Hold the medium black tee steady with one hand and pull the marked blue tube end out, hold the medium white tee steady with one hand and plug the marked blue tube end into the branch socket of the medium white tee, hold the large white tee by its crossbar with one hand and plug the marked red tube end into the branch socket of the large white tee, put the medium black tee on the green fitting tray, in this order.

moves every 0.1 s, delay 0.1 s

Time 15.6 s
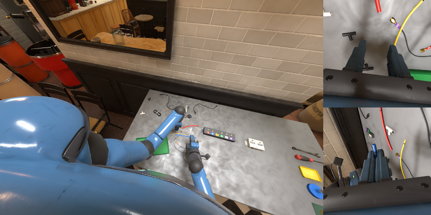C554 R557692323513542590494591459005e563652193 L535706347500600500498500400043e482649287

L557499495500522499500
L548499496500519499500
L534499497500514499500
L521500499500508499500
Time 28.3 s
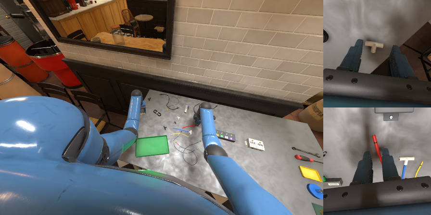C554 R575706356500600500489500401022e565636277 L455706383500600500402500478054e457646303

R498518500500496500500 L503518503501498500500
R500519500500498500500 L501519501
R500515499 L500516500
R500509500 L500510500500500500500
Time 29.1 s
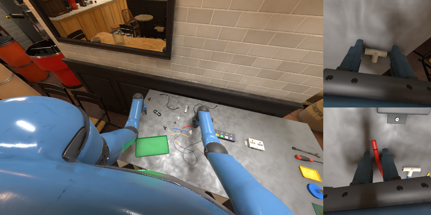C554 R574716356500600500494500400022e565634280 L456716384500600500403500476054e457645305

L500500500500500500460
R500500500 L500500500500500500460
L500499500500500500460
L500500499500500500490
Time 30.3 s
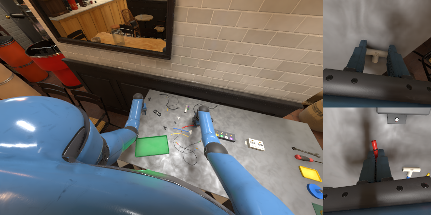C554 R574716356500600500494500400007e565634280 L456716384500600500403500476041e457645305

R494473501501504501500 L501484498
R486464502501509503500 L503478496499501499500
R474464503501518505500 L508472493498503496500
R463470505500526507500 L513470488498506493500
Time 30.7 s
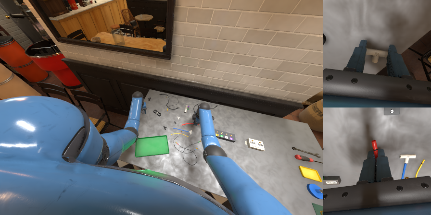C554 R571705356498600501487501401007e564637276 L457709383501600500403501477041e457646303

R454481507499532510500 L518474482497508490500
R449491509499535511500 L524480477496510487500
R448497509498536512500 L528487473497511485500
R448499508497536513500 L530493471497512484500
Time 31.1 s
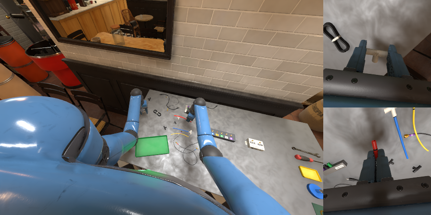C554 R552696359487599504444496417007e559637277 L465698376515599496402514488041e458648299

R448499508496536513500 L532496470498513482500
R448499508494535513500 L532498470498513482500
R448499508493535514500 L531500469499512482500
R449499509492534514500 L531501470500511482500
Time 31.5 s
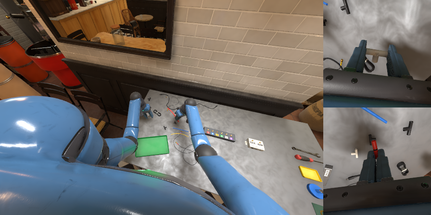C554 R529696362472596508412478458007e553636278 L478696363537592488408538505041e458651291

R454500508491531513500 L528500473500510483500
R459500507492527512500 L524500477501508486500
R466499505493522510500 L519500482501506489500
R474499504494517508500 L514500486501505491500
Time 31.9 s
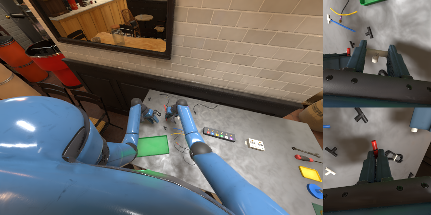C554 R509696365459590513410458506007e548634280 L491696352556581482421558519041e458654282

R483500503496512505500 L509499492500503494500
R490500502498507503500 L504500496500501497500
R495500501499503502500
L500500499
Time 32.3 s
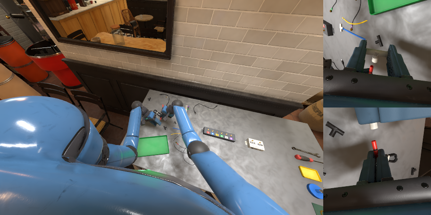C554 R500696366454588515416452526007e545632281 L495696348562576480428565523041e458655280

hold
hold
R499500496499500500500
R498500492
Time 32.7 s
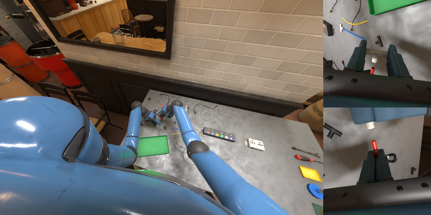C554 R500696367453587515417451527007e545632281 L495696348562576480428565523041e458655279

R497500491
R497500491
R498500493
R499500495
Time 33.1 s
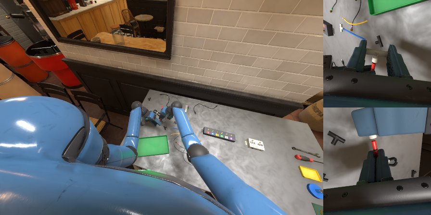C554 R499696363454587514417451527007e545635278 L495696348562576480428565523041e458655279

R499500496
R498500496499500500500 L501500501
R498499494 L501499502
R497499492499499501500 L501499503501499500500
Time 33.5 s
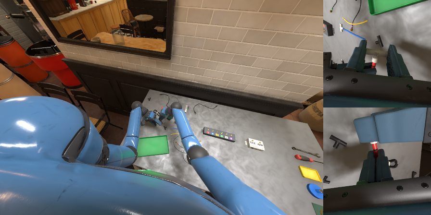C554 R498696361454588514417452528007e545636276 L495696348562576480428565523041e458655279

R497500491498498501500 L501500504
R497500491 L501500504502499499500
R497500491497499501500 L501500505503498499500
R496500491 L501500506
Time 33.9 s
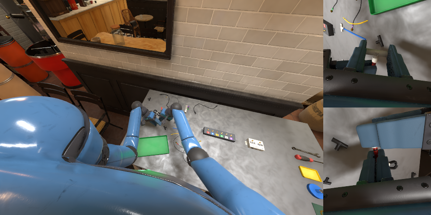C554 R498695360453587514417451527007e545638274 L496696348563575481429566523041e458655280

R497500492497498501500 L502499507
hold
R498501495498499501500 L500499503500499501500
R498501497500501500500 L499499499499500501500
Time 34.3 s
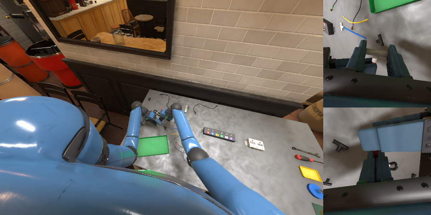C554 R498695359453587513417451527007e545638274 L496696348563575481428566523041e458655279

R500501499501501499500 L499500498
L499499497500501500500
R500500501
R501500502501501500500
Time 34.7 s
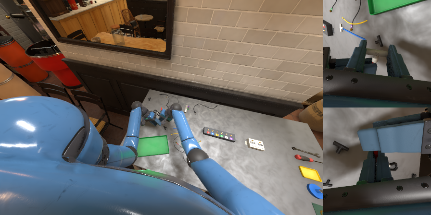C554 R497696358453587513417451527007e545638273 L495696348562576480428565523041e458655279

hold
L500499499499500500500
hold
hold
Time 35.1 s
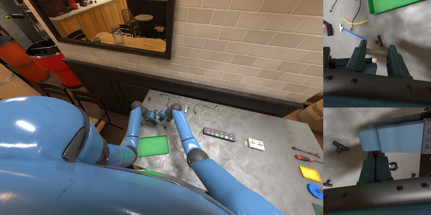C554 R497695358453587514417451528007e545639273 L495696348562576480428565523041e458655279

R500500501
R500500500501500499515 L500500499
hold
L500499499500500500500
hold
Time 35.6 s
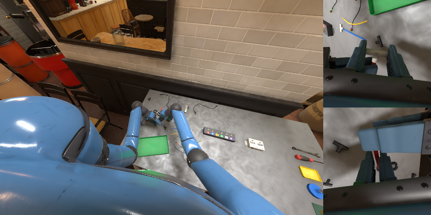C554 R497696358454587514417451527020e545639273 L495696348562576480428565523041e458655280

R500500500 L500500500
hold
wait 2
R504495502
R509489503
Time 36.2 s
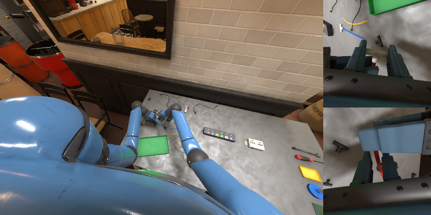C554 R497696358454587514417452527022e545639273 L495696348562576480428565523041e458655280

R518485503499500498500 L499499500
R528487501498500495500 L497500502500499502500
R535498496497500490500 L491500509501498507500
R537510491496500487500 L483500518501496512500
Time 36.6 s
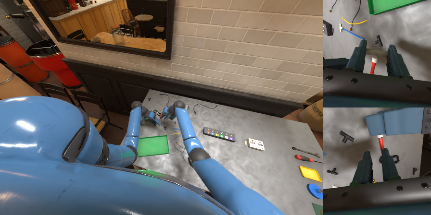C554 R505690360457589513415455528022e547638274 L495696348561576480427565522041e458654280

R532515489495500488500 L472500527501493518500
R524514490496500490500 L464500535502491523500
R514510494498500493500 L460504539504490526500
R506504498499500496500 L459509540505489526500
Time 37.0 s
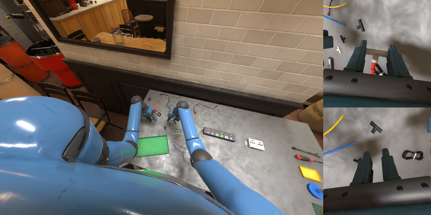C554 R519696356473596508409472530022e549640272 L483696359542590487411544516041e458652288

R502501499 L462519536505489524500
L468527531505490521500
L477529523505493515500
L485526515504496510500
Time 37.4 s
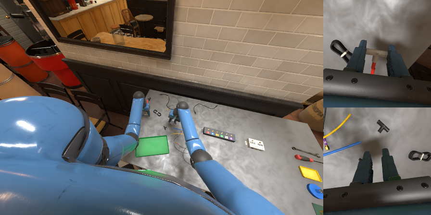C554 R521697355476597507408475530022e549640272 L467704375509599496400510502041e459649297

L492522507502498506500
L497517501501499502500
L500511499
L500507499501500500513
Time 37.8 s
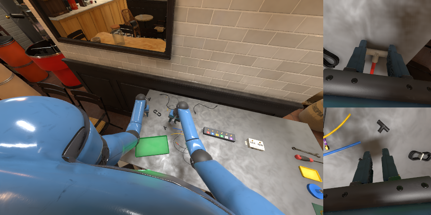C554 R521697355476597507408475530022e549640272 L462714379500600500400500498041e460647299

hold
hold
L501500500
hold
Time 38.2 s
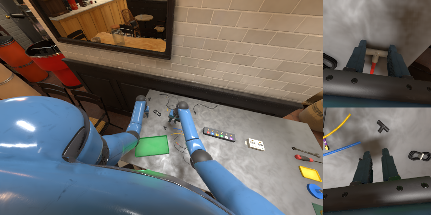C554 R521697355476597507408475530022e549640272 L462716379500600500400500498049e460648299

L500500500
hold
hold
R504500498 L500493500500500500494
R509500496 L501485499500501500500
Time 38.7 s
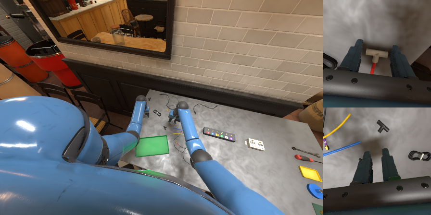C554 R521697355476597507408475530022e549640272 L462715379500600500400500498054e460648299

R517500493 L506478495500505500500
R524500490 L513477490499510500500
R526499488 L525484483500519500500
R526499489 L536492475500528500500
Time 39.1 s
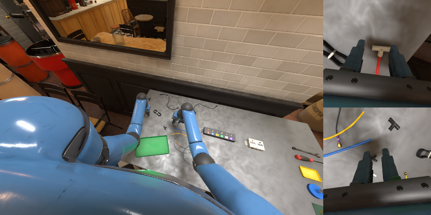C554 R529697352476597507408475530022e552642269 L467707376500600500400500509048e461649297

R520500491 L544498469499535500500
R513500494 L548500467499539500500
R507500498 L549501466500539500500
L547500467500538500500
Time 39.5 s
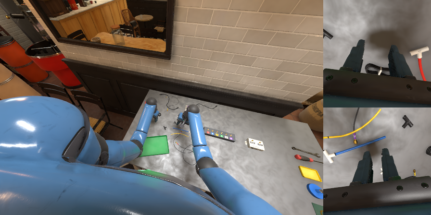C554 R537697349476597507408475530022e555645265 L486706363499600500419499559048e465652287

L542500470499534499500
L536500475499529499500
L525500483500520500500
L515500490500512500500
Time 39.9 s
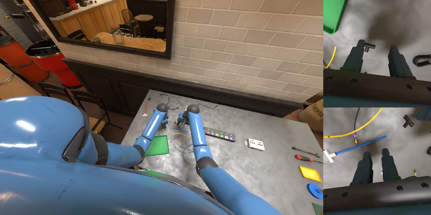C554 R537697349476597507408475530022e556645265 L504706351499600500456500590048e468654280

L507500495
L502500499499502499500
hold
hold
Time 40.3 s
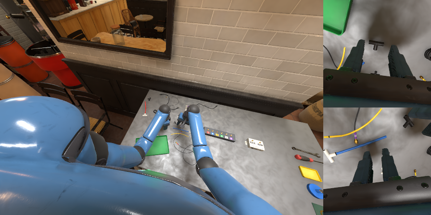C554 R537697349476597507408475530022e556645265 L507706349500600500464500593048e469654279

L500508499
L500515499
L500519500501500500500
L500519500
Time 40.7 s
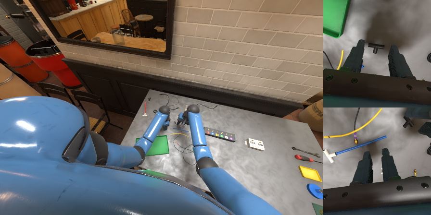C554 R537697349476597507408475530022e556645265 L506710349500600500463500593048e469654279

L500514500
L500508500
R500500499 L500503500
hold
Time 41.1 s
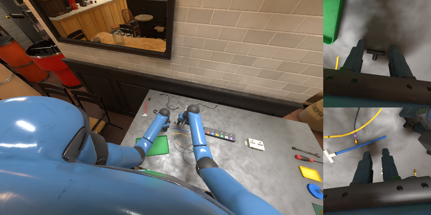C554 R537697349476597507408475530022e556645265 L507716349500600500464500593048e469654279

L500500500500500500460
L500500500500500500460
L500499500500500500460
L500499500500500500460
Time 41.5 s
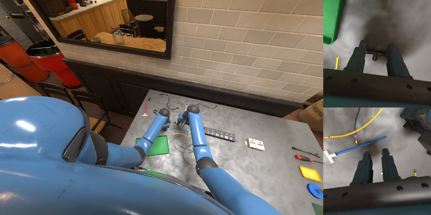C554 R537697349476597507408475530022e556645265 L507716350500600500463500593035e468654279

hold
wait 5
L500492500
L499484498
L495478491
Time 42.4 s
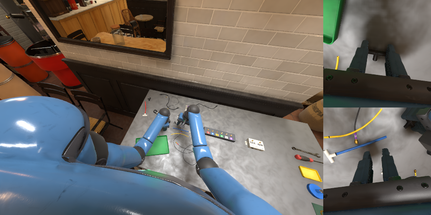C554 R537697349476597507408475530022e556645265 L507714349500600500464500593035e469654279

L489477482
L480485469
L473495457
L469500449
